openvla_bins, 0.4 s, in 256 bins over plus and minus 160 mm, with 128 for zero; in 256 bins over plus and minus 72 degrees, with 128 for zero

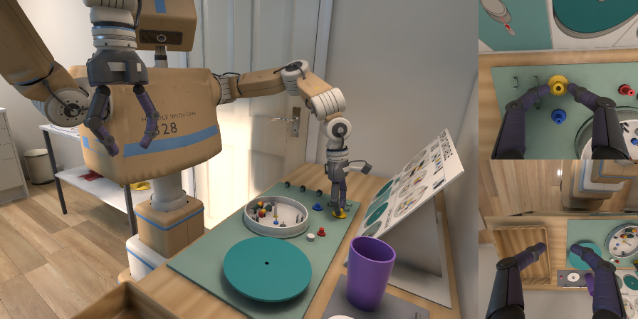R -189 -28 437, -1 95 32, 61 -25 75, 40, tips 0 -29 146, 0 28 146. L 299 142 753, 13 97 22, -57 26 -78, 27, tips 0 22 146, 0 -21 146. Base. Camera 410, 1 -95 -32

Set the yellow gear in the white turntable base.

128 128 128 128 128 128 81 128 128 128 128 128 128 128 130 129 128 128 128 30 128 124 128 128 131 128 128 128 128
